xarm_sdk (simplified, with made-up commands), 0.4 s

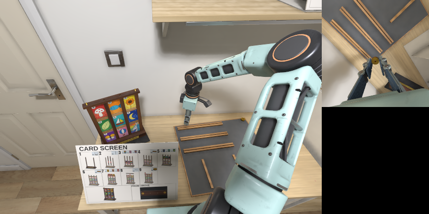R 530 -42 174, 1 0 -100, -92 38 -1, 25. Base. Camera 0 131 830, 69 -4 -72, -5 -100 0
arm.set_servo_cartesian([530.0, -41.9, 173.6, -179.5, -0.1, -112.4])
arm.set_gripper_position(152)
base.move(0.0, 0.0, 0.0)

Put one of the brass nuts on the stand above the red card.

arm.set_servo_cartesian([516.1, 24.0, 207.2, -180.0, -0.2, -94.4])
arm.set_gripper_position(0)
base.move(0.0, -0.1, 0.0)
